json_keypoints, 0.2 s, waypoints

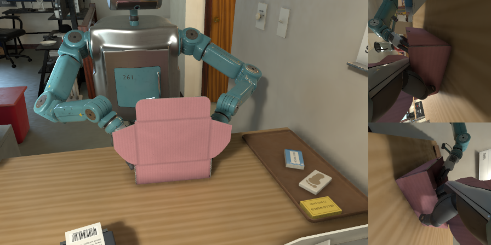R 597 -23 35, 47 6 -88, -1 100 6, 35, tips 15 22 124, 21 72 125, 5 72 126. L 614 198 28, 71 0 -71, -1 100 0, 4, tips 14 -40 122, 19 -58 123, 4 -59 123. Base. Camera 1363 -27 593, -87 17 -47, 18 98 1
{"right": {"points": [540.0, -30.0, 140.1, 596.9, -50.3, 32.9, 596.5, 4.5, 36.4], "thumb": [15.4, 21.8, 124.0], "index": [20.5, 71.8, 125.2], "middle": [4.5, 71.7, 125.8]}, "left": {"points": [528.9, 197.5, 112.8, 613.9, 209.7, 28.1, 614.1, 186.2, 28.2], "thumb": [13.5, -40.2, 121.9], "index": [19.5, -58.1, 122.8], "middle": [4.3, -59.2, 123.5]}, "base": [0.0, 0.0, 0.000]}

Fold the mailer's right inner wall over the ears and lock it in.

{"right": {"points": [540.8, -26.8, 128.7, 596.4, -50.3, 21.6, 596.8, 3.5, 23.5], "thumb": [15.6, 21.8, 124.0], "index": [20.7, 70.0, 124.8], "middle": [4.7, 71.2, 126.0]}, "left": {"points": [528.4, 198.3, 102.8, 613.3, 209.3, 18.1, 613.4, 189.3, 18.0], "thumb": [19.1, -67.8, 107.6], "index": [19.8, -43.9, 116.7], "middle": [4.7, -51.8, 119.7]}}
